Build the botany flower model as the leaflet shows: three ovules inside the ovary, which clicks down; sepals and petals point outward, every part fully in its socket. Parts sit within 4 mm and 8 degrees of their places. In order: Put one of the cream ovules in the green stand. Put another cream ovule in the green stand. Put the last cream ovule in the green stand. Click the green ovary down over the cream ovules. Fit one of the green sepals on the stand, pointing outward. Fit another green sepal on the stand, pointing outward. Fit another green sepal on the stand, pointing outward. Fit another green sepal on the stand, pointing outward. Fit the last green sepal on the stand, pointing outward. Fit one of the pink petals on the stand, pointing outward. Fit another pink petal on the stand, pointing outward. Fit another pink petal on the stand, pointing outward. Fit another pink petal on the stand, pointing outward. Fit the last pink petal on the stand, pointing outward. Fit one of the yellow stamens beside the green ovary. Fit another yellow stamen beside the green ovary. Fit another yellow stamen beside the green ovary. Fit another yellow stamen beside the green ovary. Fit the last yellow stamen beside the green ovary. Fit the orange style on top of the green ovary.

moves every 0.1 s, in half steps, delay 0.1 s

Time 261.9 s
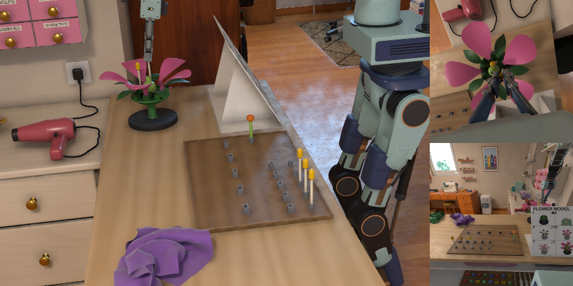C525 R441631703484599499490499600012e534536682

R502502501
R503504499
R503508499
R500510500
R500512500
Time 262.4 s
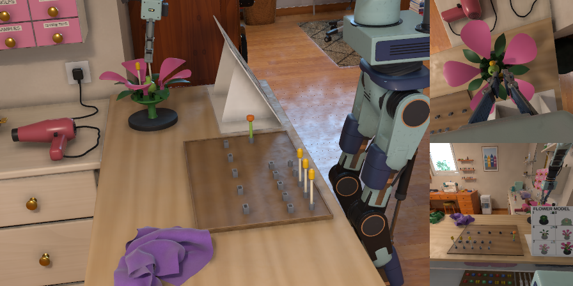C525 R442633703484599499490499600012e534536682

R500510500
R500512500
R500512500
R500512500
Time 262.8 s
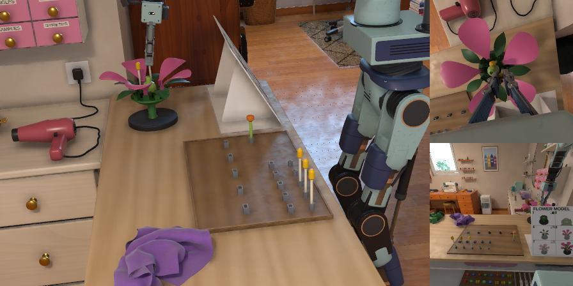C525 R442635703484599499490499600012e533537682

R500510500
hold
hold
R500502500499500497510
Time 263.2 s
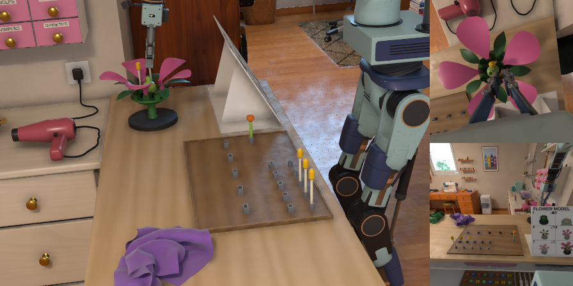C525 R442636703484599499490500600012e533538682

R500502500499500497508
R500502500500500500500
hold
R500494500
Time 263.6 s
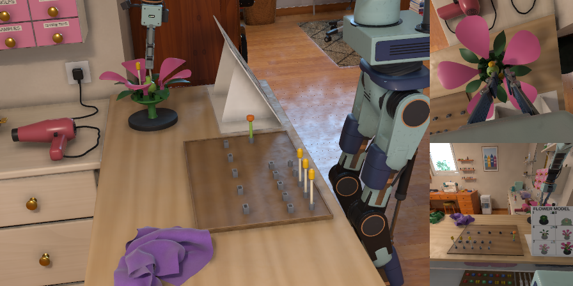C525 R442637703485599499490500600021e533538683

R500476500
R502456496
R517440477
R539440452500500500507
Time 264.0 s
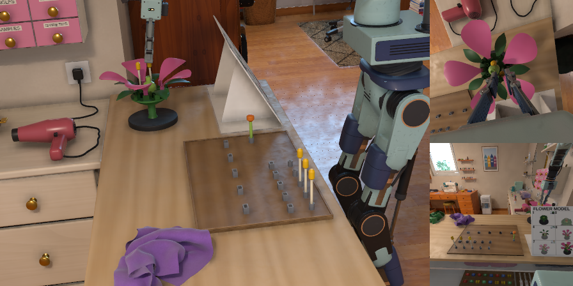C525 R442630702485599499490500600021e534536683

R559462426
R574490408e554438437
R576510402e554450437
R577516401e555458441
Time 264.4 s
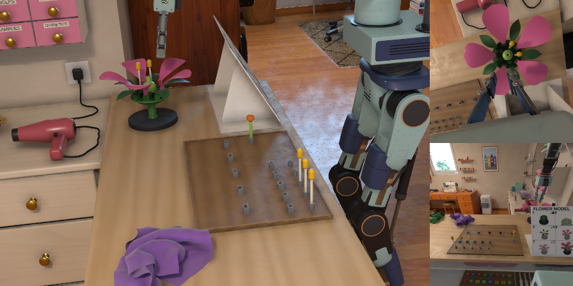C525 R455624685484599499490500600028e545522673

R579516401
R578516403
R579516401
R579516401
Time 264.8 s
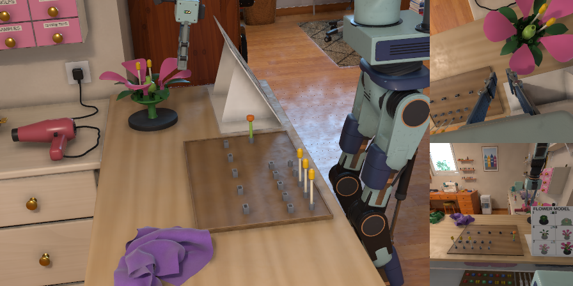C525 R472627664484599499490500600028e557513661

R576516402
R576518402
R577518401
R578516403e549496454
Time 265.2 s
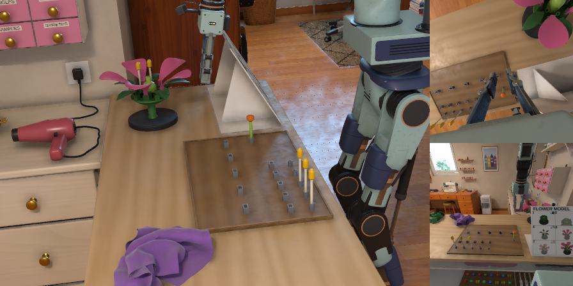C525 R491631640484599499490499600028e571508650

R579516401499498497500e551498455
R579516401
R577518401
R576518402
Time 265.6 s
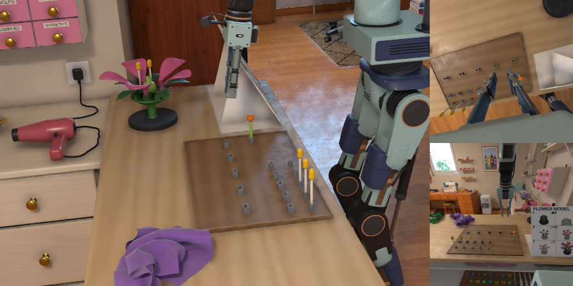C525 R506634621484599499490500599028e580508642

R578516403
R579516401
R579516401
R576518402
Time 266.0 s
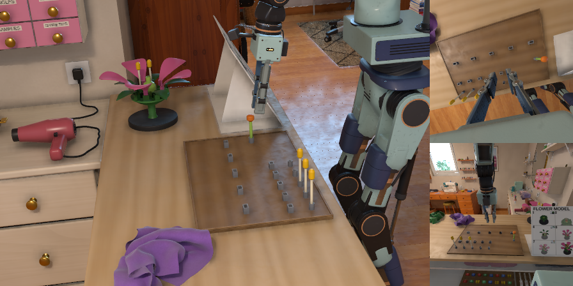C525 R522638600485599499490499599028e590510633

R574518408e549526458
R566520415e546528461
R555524430
R541526446
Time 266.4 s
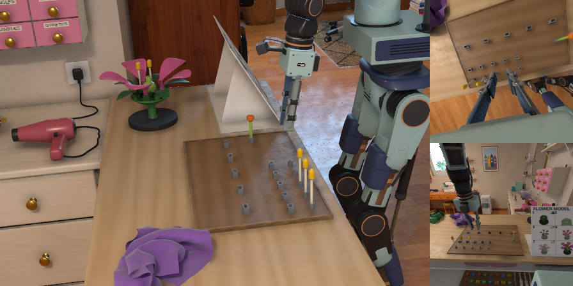C525 R537642580485599499490499599028e601516624

R527526464
R515524480
R508518492
R503510499
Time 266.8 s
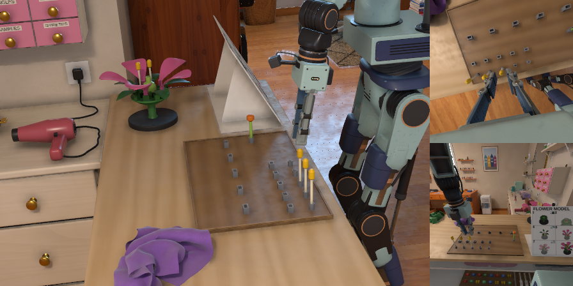C525 R542648574485599499490499599028e604521619

R499506502
R499504502
R500502500
hold
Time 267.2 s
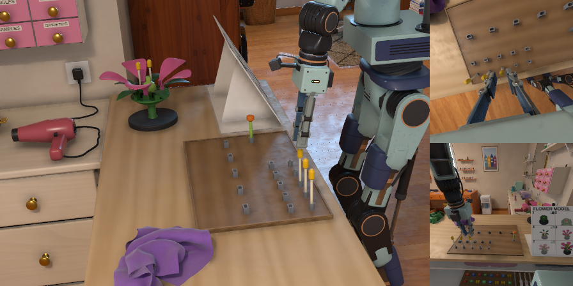C525 R543649574485599499490500599028e603522618

hold
R498520499
R498538499
R498540499
R500532500
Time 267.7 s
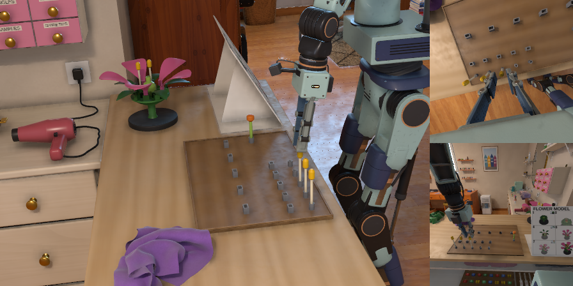C525 R542653573485599499490500599028e602524617

R500518500
hold
hold
R500500500500500500479
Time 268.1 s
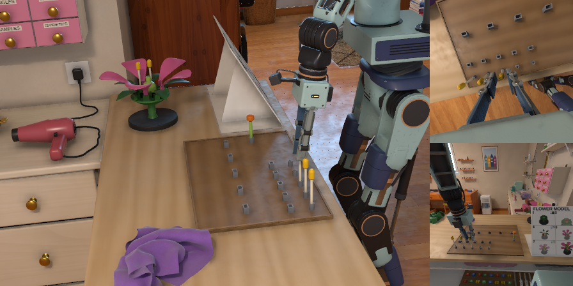C525 R542658573485599499490500599028e601527615

hold
hold
hold
hold
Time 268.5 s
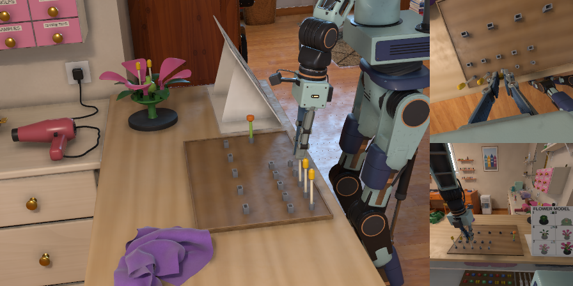C525 R542658573485599499490500599013e601527615

hold
hold
hold
R500478500
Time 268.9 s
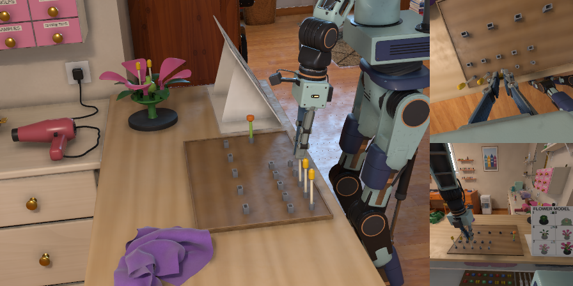C525 R542658573485599499490500599012e601527615

R496452505
R479434523
R455430548
R434442569
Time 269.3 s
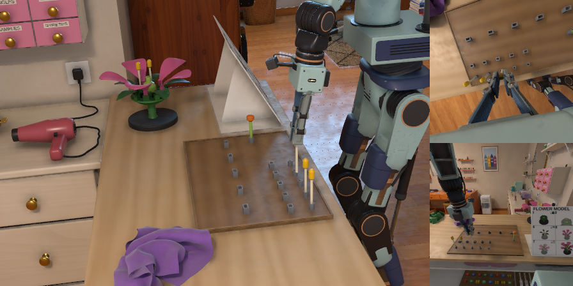C525 R538645578484599498489500599012e601518622

R422458583
R417470590e455476537
R414474591
R414476591
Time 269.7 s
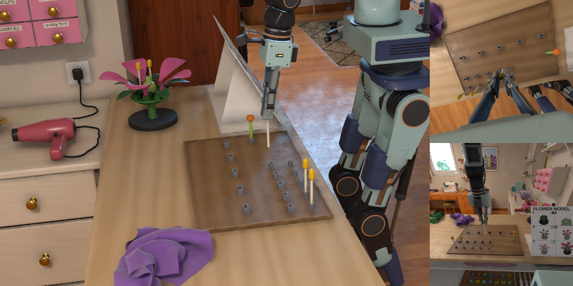C525 R520637597485599498489500599012e591512631

R414478591
R414476591
R415476589
R415476589
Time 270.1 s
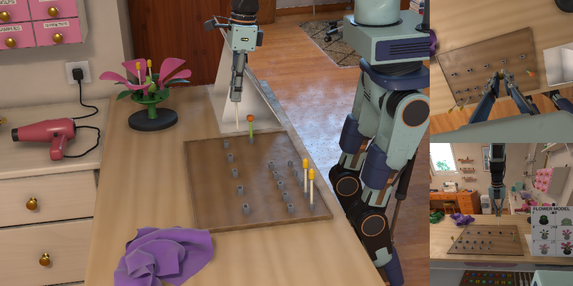C525 R504633615485599498489500599012e582510638

R417476590
R417476590
R414476591e451512533
R415476589e449516532
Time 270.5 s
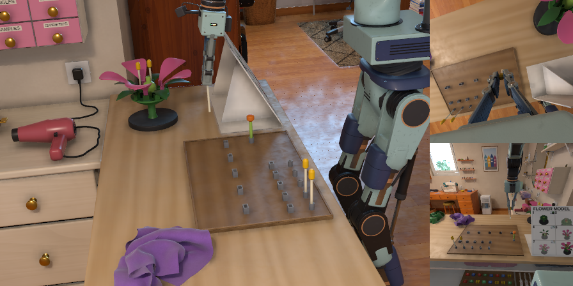C525 R486628635485599498489500599012e571510647

R417478590e447520536
R413476593
R414476591
R416476587
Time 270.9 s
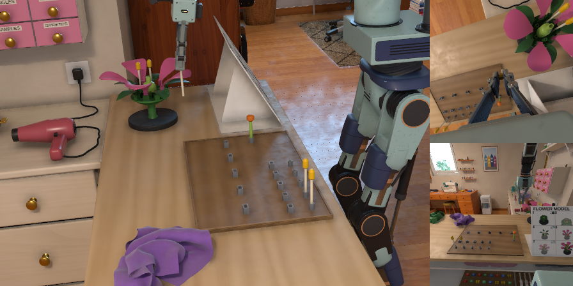C525 R467622654486599498489500599012e559515655

R417478588
R414478591
R414482591
R421498585
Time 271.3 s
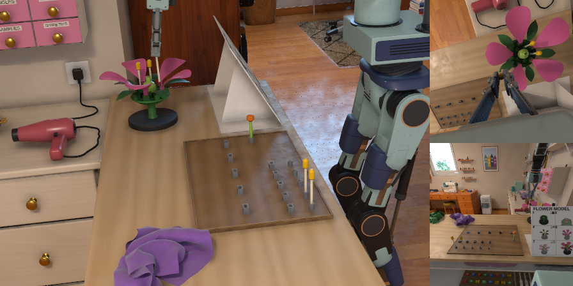C525 R449617674486599499490500599012e545523665

R430516574
R448534554
R468548532
R483546514
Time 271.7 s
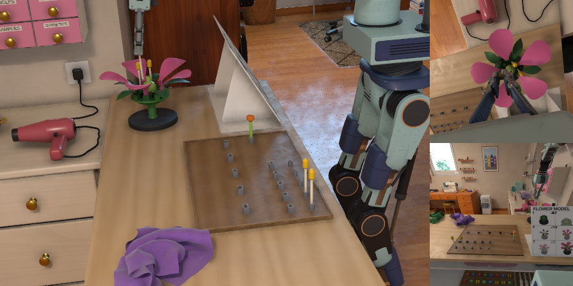C525 R436622688486599498490500599012e533539678

R494536504501502503500
R500522500
R501512498
R500508500
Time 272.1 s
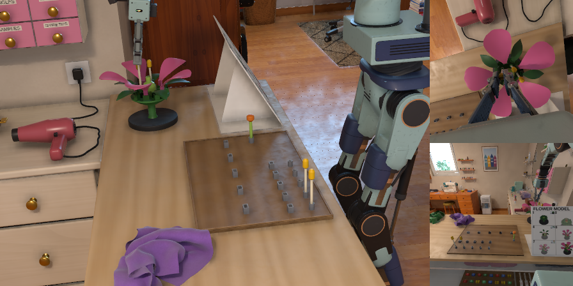C525 R435629689485599499490500600012e531543679

R500508500
R500506500
R500504500
hold
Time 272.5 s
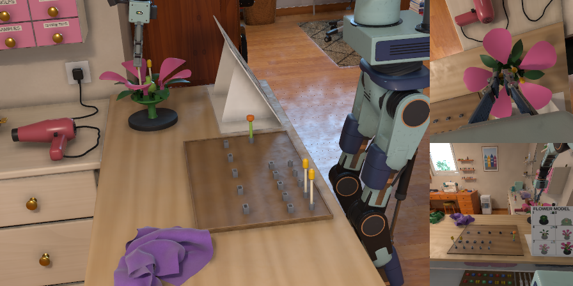C525 R435631689485599499490500600012e531544679

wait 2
R500502500
R500504500
R500508500
R500510500
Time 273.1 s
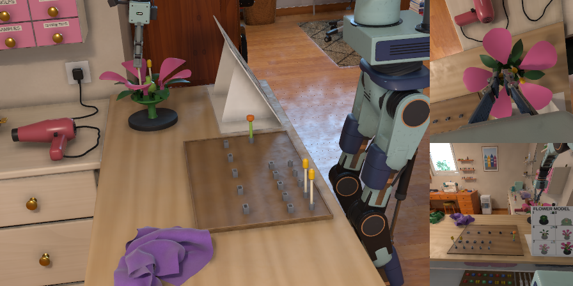C525 R435631689485599499490500600012e531544679

R500512500
R500512500
R500512500
R500512500
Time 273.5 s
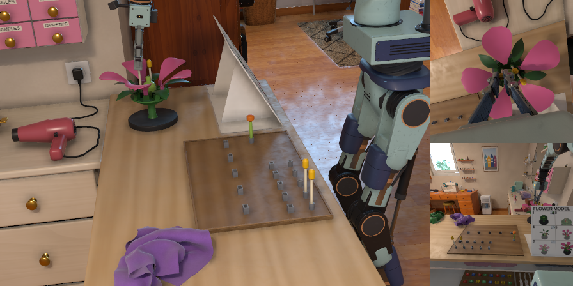C525 R435634689485599499490500600012e531545679

R500512500
R500510500
R500508500
hold
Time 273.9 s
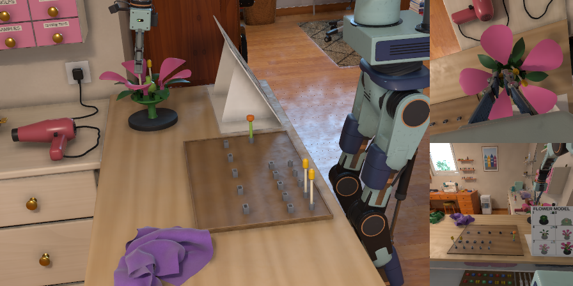C525 R435636689485599499490500600012e530546679

hold
R500504500500500500510
R500504500500500500508
hold
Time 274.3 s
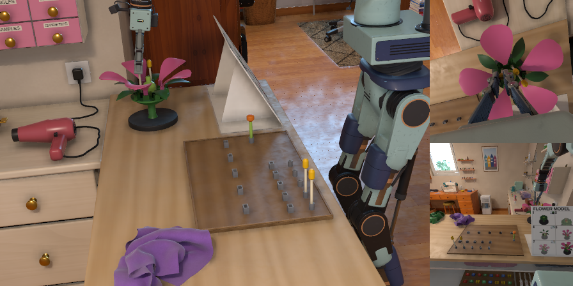C525 R435636689485599499490500600014e530546678

hold
R500486500
R500464500
R510444487e513468486
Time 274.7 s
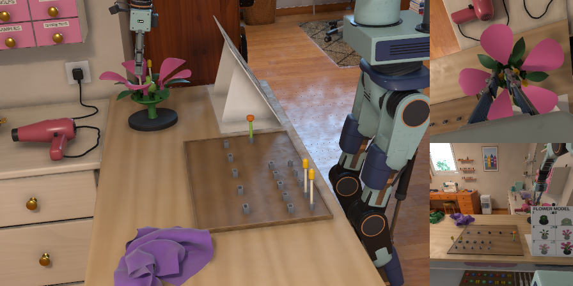C525 R435636689485599499490500600021e530545678

R531434464e529442465
R555450435501498498507
R573478414
R581502405
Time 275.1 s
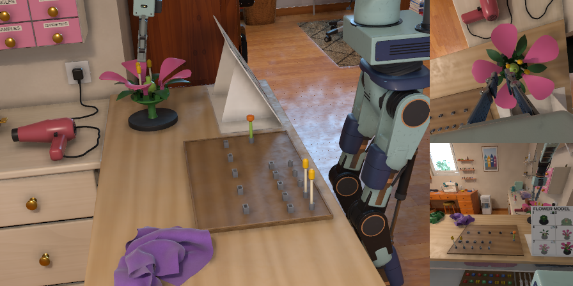C525 R441624682485599499490500599021e537534672

R582512403
R582516403
R585518402498500499500
R582516403e558470449
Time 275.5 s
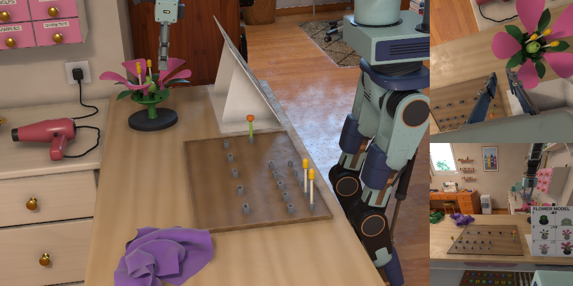C525 R459626661485599499489499599028e550521659

R585516402
R582516403
R583516401
R585516402
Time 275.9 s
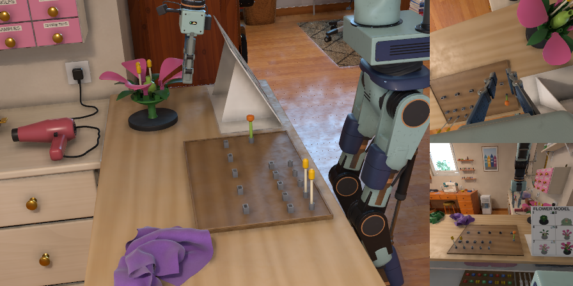C525 R477629639484599498490500599028e563515648

R583516401
R582516403
R581516405e553502454
R582516403
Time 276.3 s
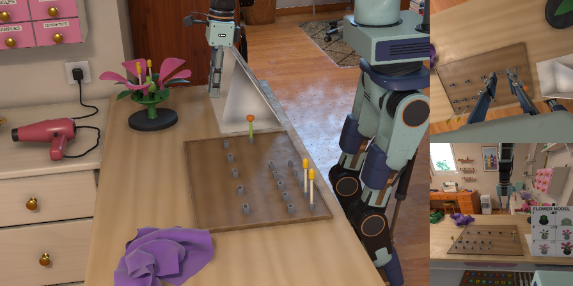C525 R497633615484599498490500599028e578513637

R584518404
R585518402
R583516401
R582516403
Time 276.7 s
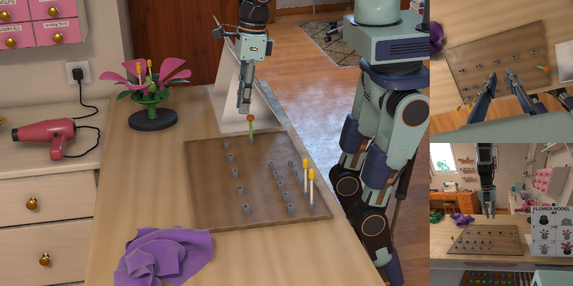C525 R513636597484599499490500599028e587514630

R582516403
R581516405
R576520411
R567522422e540536465
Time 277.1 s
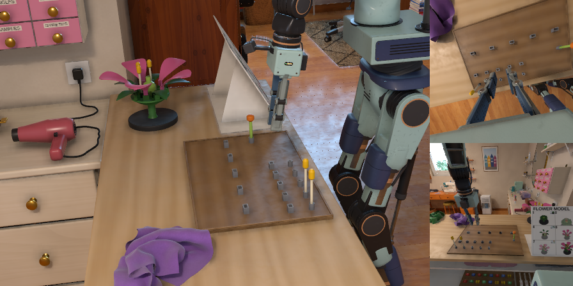C525 R530640576484599499490499599028e598519621

R555524435
R538526453
R523528473
R512524488
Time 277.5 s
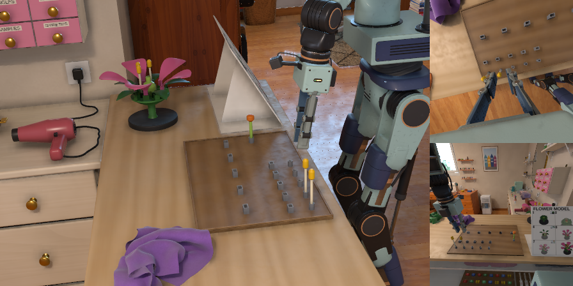C525 R542645561484599499490499599028e605527615

R504514495
R500506500
R500504500
hold
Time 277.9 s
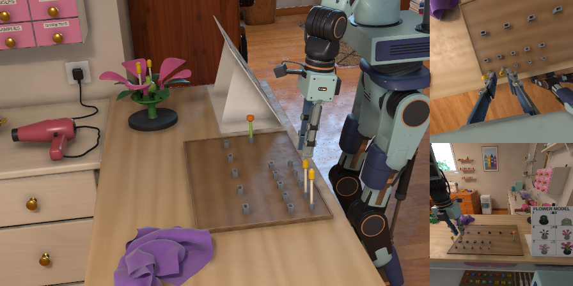C525 R544649560484599499490500599028e605529613

R500502500
hold
hold
hold
R500518500
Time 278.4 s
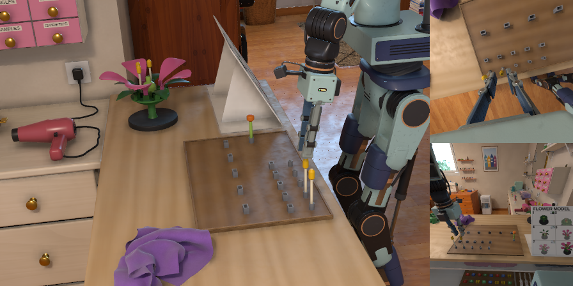C525 R544649560484599498490500599028e605529613

R498536499
R498540499
R497532501
R499518502
